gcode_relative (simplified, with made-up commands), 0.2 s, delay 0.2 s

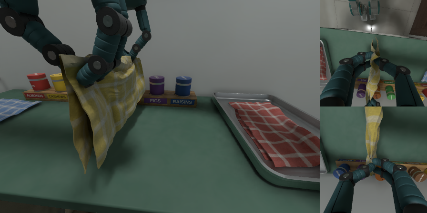R 510 49 159, 0 0 -100, 5 100 0, 0, tips 0 -5 142, 12 5 145, -12 5 144. L 325 64 158, 1 0 -100, 9 100 0, 0, tips 0 8 142, 12 -6 144, -12 -6 145. Base. Head -3 27. Camera 193 -5 182, 89 -5 -45, -5 -100 0

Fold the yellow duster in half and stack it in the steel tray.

M100 (base) -4.3 -25.4 -1.3
